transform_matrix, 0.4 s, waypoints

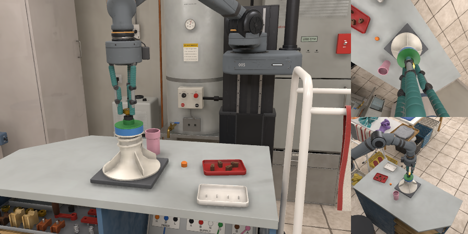R 552 -342 208, 0 -1 -100, 100 -1 0, 28. Camera 1385 13 436, -93 -23 -28, -24 97 -2
matrix: 0.011 1.000 0.001 0.552 1.000 -0.011 -0.007 -0.342 -0.007 0.001 -1.000 0.208; gripper: 0.028

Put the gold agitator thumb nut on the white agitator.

matrix: 0.549 0.836 0.004 0.552 0.836 -0.549 -0.001 -0.342 0.001 0.004 -1.000 0.208; gripper: 0.022
